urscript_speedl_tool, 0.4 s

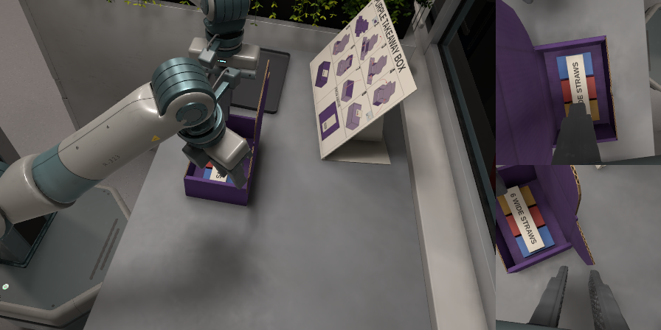R 9 565 412, 27 94 19, 74 -7 -67, 30. L -13 574 588, 1 100 -3, -99 2 16, 0. Base. Camera 1565, 5 79 61, 100 -7 0

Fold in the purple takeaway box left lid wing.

speedl(in_tool([0.092, 0.016, -0.018, 0.45, 0.22, -0.80]), a=5) # right
rq_move(194) # right
speedl(in_tool([0.011, -0.052, -0.196, 0.15, 0.46, 0.00]), a=5) # left
rq_move(254) # left
set_base([0.000, 0.000, 0.000])
